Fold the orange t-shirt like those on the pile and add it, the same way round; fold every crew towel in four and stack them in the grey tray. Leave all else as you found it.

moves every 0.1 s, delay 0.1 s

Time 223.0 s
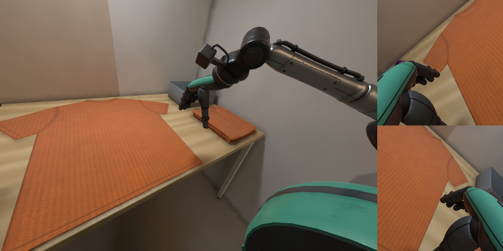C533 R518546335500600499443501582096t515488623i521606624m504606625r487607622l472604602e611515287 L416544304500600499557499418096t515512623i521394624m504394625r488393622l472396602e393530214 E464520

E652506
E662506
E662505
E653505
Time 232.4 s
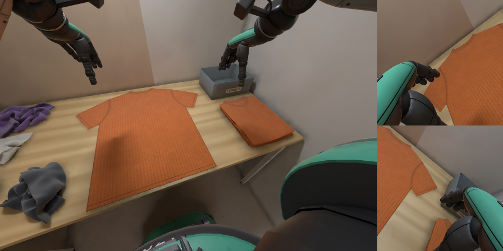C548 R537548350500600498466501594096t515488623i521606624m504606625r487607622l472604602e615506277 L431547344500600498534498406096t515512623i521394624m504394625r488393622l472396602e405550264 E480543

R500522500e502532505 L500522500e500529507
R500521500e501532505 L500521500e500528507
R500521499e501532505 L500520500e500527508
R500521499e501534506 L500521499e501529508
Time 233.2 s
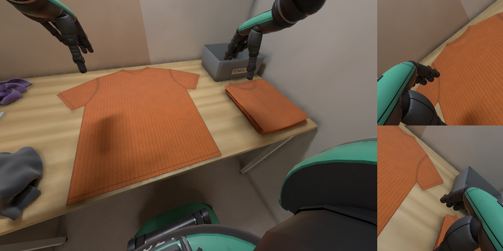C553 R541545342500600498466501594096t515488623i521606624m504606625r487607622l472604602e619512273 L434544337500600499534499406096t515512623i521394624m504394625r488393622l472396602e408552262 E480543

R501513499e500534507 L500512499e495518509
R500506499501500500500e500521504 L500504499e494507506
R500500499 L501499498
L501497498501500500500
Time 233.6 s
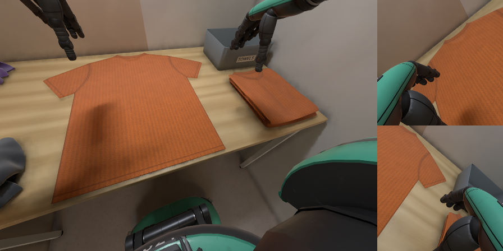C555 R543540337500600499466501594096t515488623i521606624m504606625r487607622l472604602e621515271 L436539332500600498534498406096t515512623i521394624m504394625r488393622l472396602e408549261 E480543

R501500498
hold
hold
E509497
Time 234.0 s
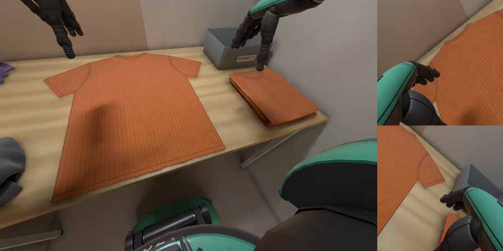C555 R543539337500600500466500594096t515488623i521606624m504606625r487607622l472604602e621515271 L436538332500600499534499406096t515512623i521394624m504394625r488393622l472396602e408549261 E480543

E531487
E559475
E577467
E573469
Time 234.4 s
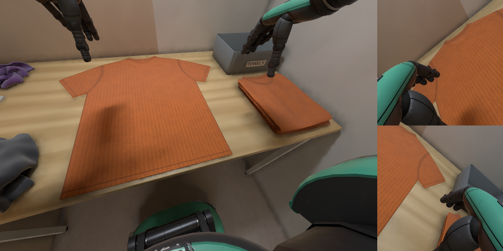C553 R553540332500600500475500597096t515488623i521606624m504606625r487607622l472604602e624516259 L446539337500600499525499403096t515512623i521394624m504394625r488393622l472396602e411550269 E485541

hold
hold
hold
hold
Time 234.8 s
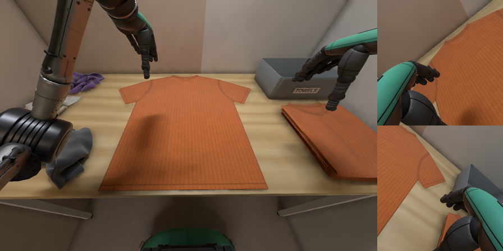C548 R576542315500600500499500600096t515488623i521606624m504606625r487607622l472604602e628518227 L474541346500600499501499400096t515512623i521394624m504394625r488393622l472396602e424552288 E499535

hold
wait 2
L499501501500501500500t500497501i500503501m500504500r500504500l500503502
L497502502500502501500t500491501i500509501m500509500r500510500l500507504e492497498
L494504505501504502500t500488501i500511501m500512500r500512500l500509505e487496496
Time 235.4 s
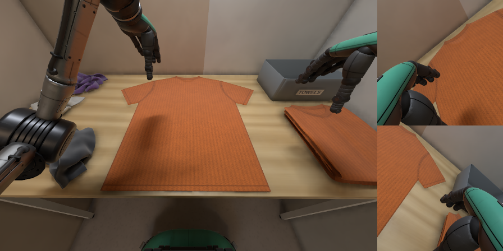C548 R577542315500600500500500600096t515488623i521606624m504606625r487607622l472604602e628518226 L474541346500600499499499400096t515511624i521396625m504396625r488396622l472397603e424552288 E500534

L491506507502505502500t500489500i500512500m500512500r500512500l501509504e484498495
L488510510503508503500t500489500i500511500m500512500r500512500l501510504
L486513512503510504500t500488500i500511500m500512500r500512500l500509502
L483514515504512505500t500487500i500511500m500512500r500512500l500511501
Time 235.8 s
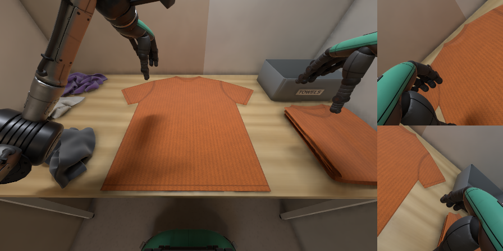C548 R577542315500600499500501600096t515488623i521606624m504606625r487607622l472604602e628518226 L471544349497600502492501400072t515497624i521410626m504410625r488410622l473408608e418551287 E500534

L480516517505513505500t500488500i500511500m500512500r500511500l500511500
L478518518505514506500t500496500i500502500m500501500r500505500l500505500
L477519519505515506500t501483497i500509499m500504499r500504500l500504500
L477520520505516506500t500499500i500503500m500503500
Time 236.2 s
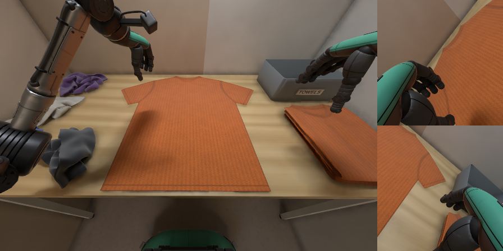C548 R577542315500600500500500600096t515488623i521606624m504606625r487607622l472604602e628518226 L462551357489599510471506404046t515484624i521422626m504422625r488423622l473421609e412554282 E500534

L477520520505516506500t500495500i500505500m500503500e489511488
L477519519506515507500t499505501i500499500m500502500
L477519519506515507500
L477520519505515506500
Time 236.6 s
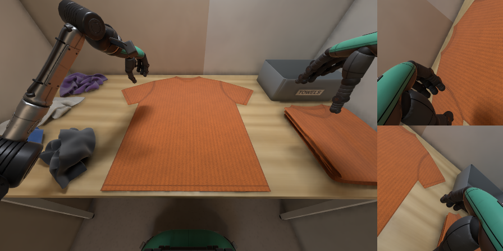C548 R577542315500600500500500600096t515488623i521606624m504606625r487607622l472604602e628518226 L453559365483596520450509414038t515479624i521426625m504425625r488425622l473423609e407558278 E500534

L477520519505516506500
L477520519505516506500
L477519519506516507500
L477520519505515507500
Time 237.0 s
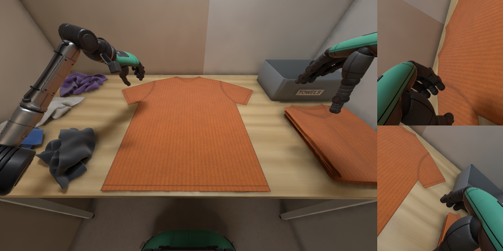C548 R577542315500600500500500600096t515488623i521606624m504606625r487607622l472604602e628518226 L443567374481593531431509428040t515481624i521426625m504426625r488425622l473423609e404560275 E500534

L477520519505515506500
L477519520505516506500
L477519519506516507500
L477519518506515507500
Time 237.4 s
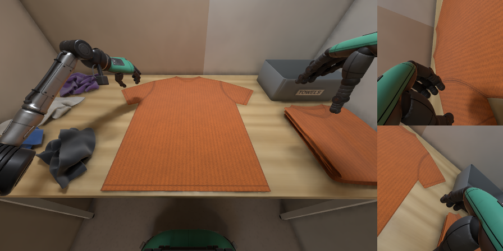C548 R577542315500600500500500600096t515488623i521606624m504606625r487607622l472604602e628518226 L433575382480589541416507446040t515481624i521426625m504426625r488425622l473423609e404560275 E500534

L478518517505514506500
L481516516504513505500
L484514514504512505500
L487511511503509504500
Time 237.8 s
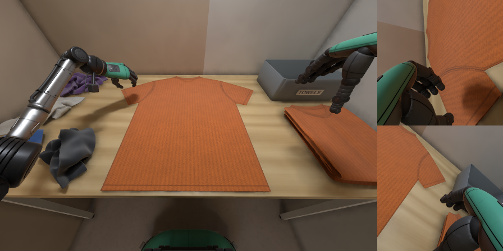C548 R577542315500600500500500600096t515488623i521606624m504606625r487607622l472604602e628518226 L425582390483584551407503464040t515481624i521426625m504426625r488425622l473423609e407558278 E500534

L490508508502507503500
L493505505502504502500
L496503503501503502500
hold
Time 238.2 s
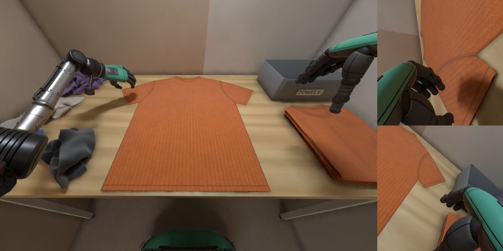C548 R577542315500600500500500600096t515488623i521606624m504606625r487607622l472604602e628518226 L421585393484582555404501472040t515481624i521426625m504426625r488425622l473423609e410556281 E500534

hold
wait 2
R500500500
R500502501500500502500
R501505503499499504500 L500500500
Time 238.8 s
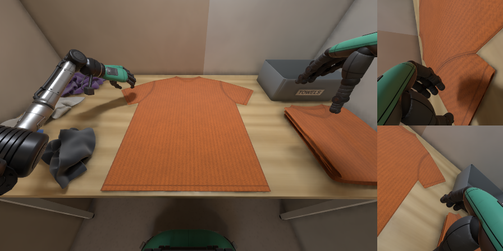C548 R577542315500600500500500600096t515488623i521606624m504606625r487607622l472604602e628518226 L421586393484582555404499473040t515481624i521426625m504426625r488425622l473423609e411555281 E500534

R501508505499499506500
R500512506499498507500
R498515508499497508500
R494518510499496510500e501532510 Le500500501
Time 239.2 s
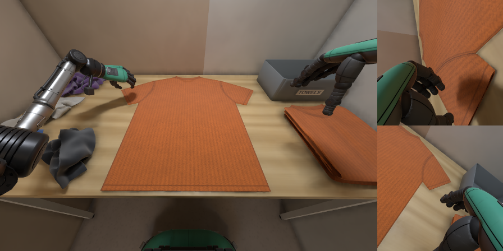C548 R576546317491600498497502600096t515488623i521606624m504606625r487607622l472604602e629525228 L421586393484582555404499473040t515481624i521426625m504426625r488425622l473423609e411555281 E500534

R488521512499495511500e499537514
R480523515499492512500e495543522
R472525516499490512500e491542526
R461525516499488512500e487543529
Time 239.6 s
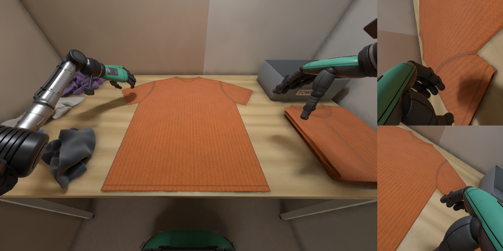C548 R570555322475597494488503599096t515488623i521606624m504606625r487607622l472604602e629539234 L421586393484582555404499473040t515481624i521426625m504426625r488425622l473423609e411555282 E500534

R450524516499486512500e482541534
R439521514500483511500e476538538
R428520510501481510500e470534542
R418515505502479508500e464528544
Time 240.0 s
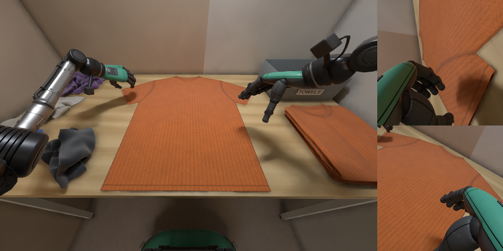C548 R551563327463592487469501595096t515488623i521606624m504606625r487607622l472604602e621556248 L421585393484582555404499473040t515481624i521426625m504426625r488425622l473423609e411555281 E500534

R411511499503477506500e458522547
R406506491505475504500e454515547
R404503482506474502500e450509545
R405501474508474500500e448502542
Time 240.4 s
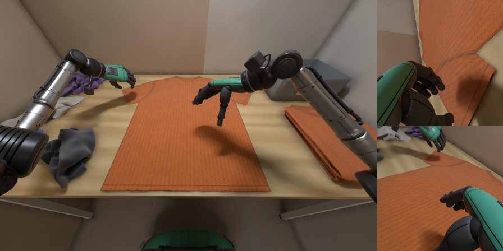C548 R516568326462590477440495580096t515488623i521606624m504606625r487607622l472604602e604565267 L421586393484582555404499473040t515481624i521426625m504426625r488425622l473423609e411555281 E500534

R409500466509474498500e446495538
R415501460510474496500e446491533
R424502456511475495500e447487528
R433505454512476494500e451485522
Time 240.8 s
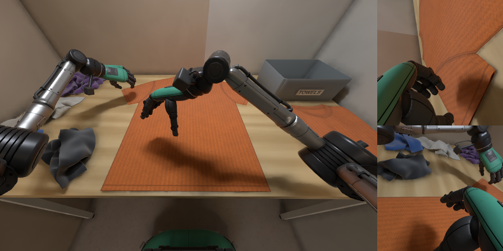C548 R475569311476594476412490547096t515488623i521606624m504606625r487607622l472604602e582564283 L421586393484582555404499473040t515481624i521426625m504426625r488425622l473423609e411555281 E500534

R442507454512478494500e454483517
R452508456512481494500e458483513
R461510460511483495500e464484509
R470510466510485495500e469486506
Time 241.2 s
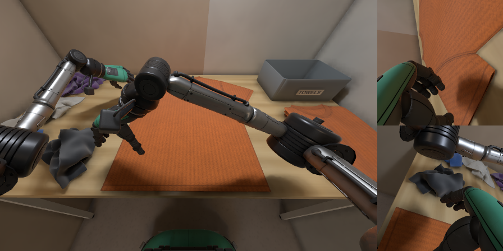C548 R453573293492599487402494517096t515488623i521606624m504606625r487607622l472604602e562557291 L421586393484582555404499473040t515481624i521426625m504426625r488425622l473423609e411555281 E500534

R477509472509488496500e474487503
R483508477507491496500e479490501
R488506484505493497500e485493501
R494504490503496499500e492496500
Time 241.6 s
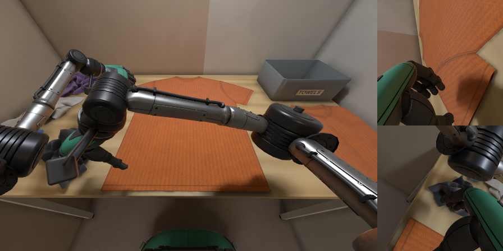C548 R444577283500600498400500500096t515488623i521606624m504606625r487607622l472604602e551552293 L421586393484582555404499473040t515481624i521426625m504426625r488425622l473423609e411555281 E500534

Re498499500
R500499499
R500500500500500500500
hold
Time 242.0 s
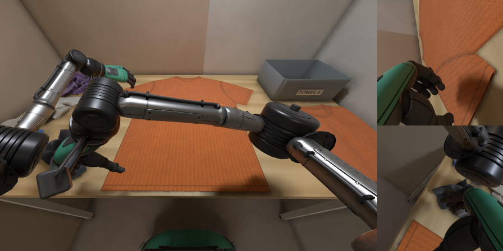C548 R443578281500600500400500497096t515488623i521606624m504606625r487607622l472604602e549551293 L421586393484582555404499473040t515481624i521426625m504426625r488425622l473423609e411555281 E500534

Rt500502501i500498501m500498500r500498500l500499501
R501501499t500507501i500493501m500492500r500492500l500495503 L500500500
R501502499t500511501i500489501m500488500r500488500l500492504 L500501499
R500504499t500512500i500487500m500488500r500488500l501492504 L500502499501500499500
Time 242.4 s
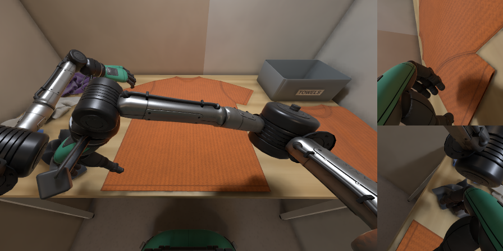C548 R443578281500600500400500497096t515491624i521602625m504603625r488604622l472603603e549551293 L421586393484582555404499473040t515481624i521426625m504426625r488425622l473423609e411555281 E500534

R499507500t500512500i500489500m500488500r500488500l501492504 L499504499
R499510499t500512500i500489500m500488500r500488500l500492503 L499505499500501499500
R500512499t500514500i500488500m500488500r500488500l500491502 L500507499500501499500
R500512498500501501500t500513500i500488500m500488500r500488500l500489501 L500507499500501498500
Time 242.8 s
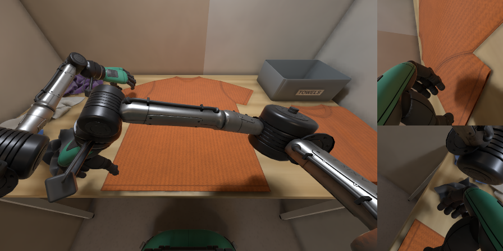C548 R443581281500600500400500497062t515508624i521585626m504585625r488585622l472590609e549552292 L421588393485582555404501474040t515481624i521426625m504426625r488425622l473423609e411556281 E500534

R500513498t500504500i500499500m500499500r500495500l500492500 L500508499
R499513499t501516498i500492499m500496499r500495500l500492500 L500507499501501499500
R499513499t500501500i500497500m500496500l500498500 L500507499501501499500
R500513499500501500500t500502500i500497500m500498500l500497500 L500506499501501499500
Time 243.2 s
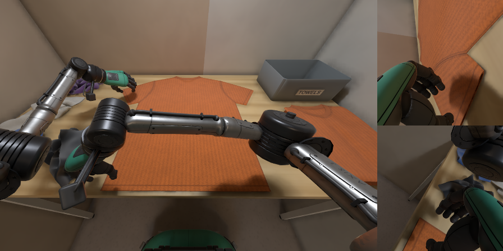C548 R443587280499600500400499498039t516522624i521575625m504578625r488576622l472579609e549555292 L421591393488582556403503475040t515481624i521426625m504426625r488425622l473423609e411557281 E500534

R500512499t501515496i500490498m500493499 L500507499500501499500
R500512499t500498500i500499500m500499500 L500508499500501499500
R499513499i500502500 L500507499500501498500
R500512499500501501500 L500506499
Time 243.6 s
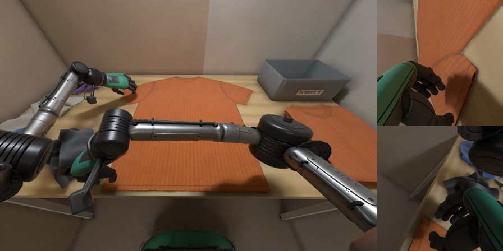C548 R443591280499600500400499499026t516530622i521569624m504573625r488575622l472577609e550557291 L421594393489582557403504476040t515481624i521426625m504426625r488425622l473423609e411558280 E500534

R500509499 L500505499500501499500
R500506499 L500504499
R499504499
hold
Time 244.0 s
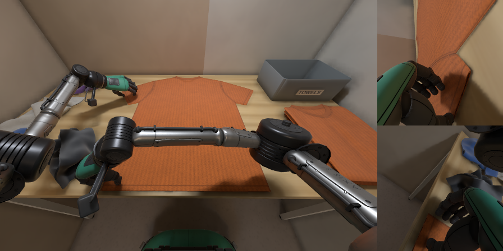C548 R442596280498600500400498500040t515519624i521574625m504575625r488575622l472577609e551560290 L421596392492582557403506477040t515481624i521426625m504426625r488425622l473423609e412559280 E500534

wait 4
L500499500
hold
hold
hold
R501502500 L500501500
R501503500 L500503500
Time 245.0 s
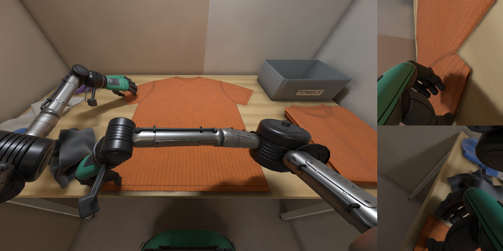C548 R442596280498600500400498500040t515519624i521574625m504575625r488575622l472577609e550560290 L421596392491582557403506477040t515481624i521426625m504426625r488425622l473423609e412559280 E500534

R500503500
hold
hold
hold
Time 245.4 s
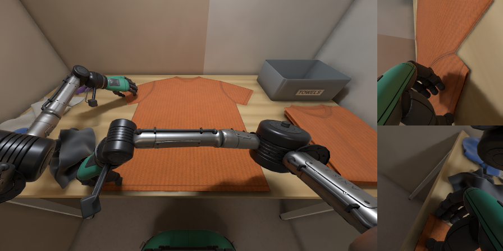C548 R442597280498600500400498500040t515519624i521574625m504575625r488575622l472577609e551560290 L421597392492582557403506477040t515481624i521426625m504426625r488425622l473423609e412559281 E500534

hold
hold
Rt500500501 L500501500
Lt501500500
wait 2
R500502500 L500503500i501500501
R500504500t499500500 L500504500
L500505499
L500505500
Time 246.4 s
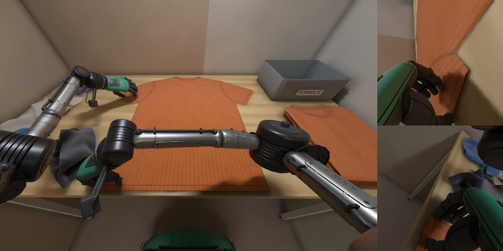C548 R442597280498600500400498500040t514519625i521574625m504575625r488575622l472577609e550560290 L421597393492582557403506477039t515481624i521426626m504426625r488425622l473423609e412559281 E500534

hold
Li501499500
Rt501504499i500498500m500497500r500497500l500497500 Lt501498501i501504500m500502501r500503500l500502500
R501503501t501506499i500496500m500495500r500495500l500495500 L500505500t500495500i500506499m500504500r500505500l500504500
R502503501t501506500r500495500l500495500 L501505501i500506500m500505500r500505500l500504500
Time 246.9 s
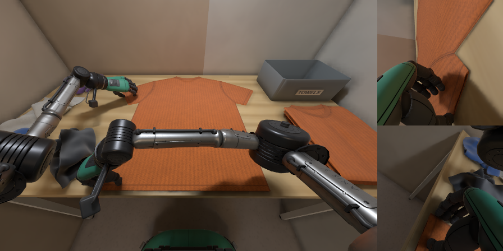C548 R442597280499600500400499500039t514520625i521574625m504574625r488574622l472576609e550560290 L421597393492581557403507477039t515481624i521427626m504426625r488426622l473423609e412560281 E500534

R503503501i500496500m500495500r500495500l500495500 L502505501t501494500i500506500m500505500r500505500l500505500
Ri500496500m500495500r500495500l500495500 Li501505500m500505500r500505500l500505500
R502503501t500504500m500495500r500495500l500495500 L501504501t501496500i501506500m500505500r500505500l500505500
R502503501t500505500i500496500m500495500r500495500l500495500 L501504501t501495500i501506500m500505500r500505500l500505500
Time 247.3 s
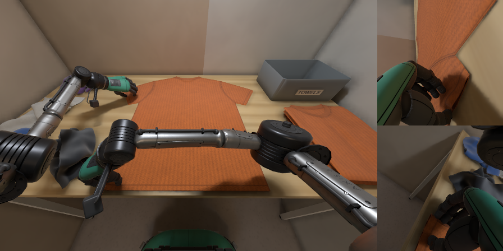C548 R443597280498600500400498500029t515524624i521569625m504568625r488568622l472570609e551560290 L422597393492582557403507477027t514475625i520432626m504432625r488432622l473429609e412560281 E500534

R503503501i500496500m500495500r500495500l500495500 L502505501t500495500i501507500m500505500r500505500l500505500
R503503501t500505500m500495500r500495500l500495500 L501505501t500495500i501508499m500505500r500505500l500505500
R502503501t500505500i500496500m500495500r500495500l500495500 L501505501t500495500i501508499m500505500r500505500l500505500
R502503501t500505500i500496500m500495500r500494500l501495500 L501505501t500495500i500508499m500505500r500505500l500505500
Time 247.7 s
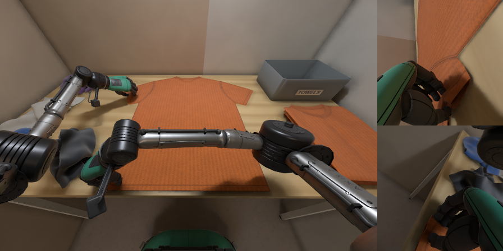C548 R444597280498600500400498500019t515529624i521564625m504561625r488561622l472563609e552561290 L423597393492581557403507477017t515469625i521436626m504439625r488439622l473435609e413560281 E500534

R502503501t500505500i500496500m500495500r500494500l501495500 L501505500t500495500i500507499m500505500r500505500l500505500
R502503501t500506500i500496500m500495500r500494500l500495500 L501505500t500495500i500507499m500505500r500505500l500505500
R502502501t500506500i500496500m500495500r500494500l500495500 L501505501t500495500i501507500m500505500r500505500l500505500
R502503500t500507500i500496501m500495500r500494500l500495500 L501505501t500494500i501507500m500505500r500505500l500505500
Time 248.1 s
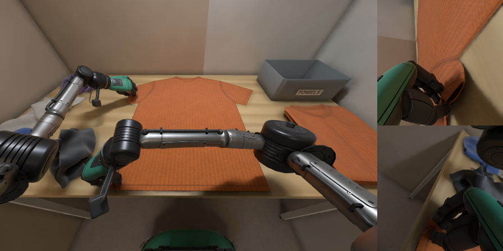C548 R445597280498600500400498500010t515533625i521560625m504556626r488554622l473557609e553561290 L424597393492582557403507477005t515464625i520442626m504445626r488445622l473442609e413560281 E500534

R502503500t500507499i500496500m500494499r500494500l500495500 Lt500494500i500508499m500506500r500506500l500505500
R501503501t501508499i500494500m500494499l500495500 Lt500493500i500509498m500506500r500505500l500506500
Ri500493499m500494499 Li500504499
Rt501504499i500493499r500499499 Lt502479492i499514495m500507496
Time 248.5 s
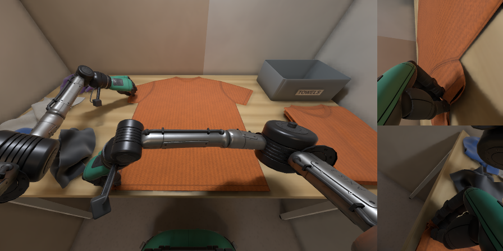C548 R446597280498600500400498500002t514537625i521556626m504551626r487548622l472551609e554561290 L424597394492581557403507477000t515462626i521446627m504449627r488451622l472448610e413560281 E500534

Ri500492498m500498499 Lt504460481i497523489m501514492
Rt503522493i499489496m501494497 Lt507450470i496530484m502517490
Rt505538482i498482491m501490494 Lt506451472
Rt508549472i497476487m502486492 Li495529485
